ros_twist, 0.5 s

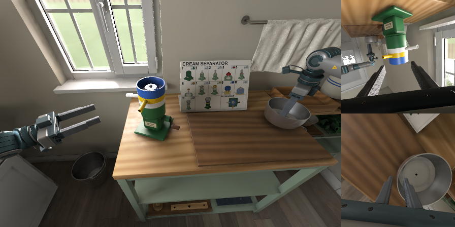R 576 -620 138, 5 -7 -100, 58 -81 8, 30. L 570 234 221, 46 -89 0, 89 46 0, 76. Base. Camera 138 -11 579, 74 -9 -67, -12 -99 0

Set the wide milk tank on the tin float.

right_twist: {linear: {x: 0.000, y: -0.003, z: -0.045}, angular: {x: 0.00, y: 0.00, z: 0.00}}
right_gripper: {position: 0.030}
left_twist: {linear: {x: 0.000, y: 0.000, z: 0.000}, angular: {x: 0.00, y: 0.00, z: 0.00}}
left_gripper: {position: 0.076}
cmd_vel: {linear: {x: 0.000, y: 0.000}, angular: {z: 0.000}}
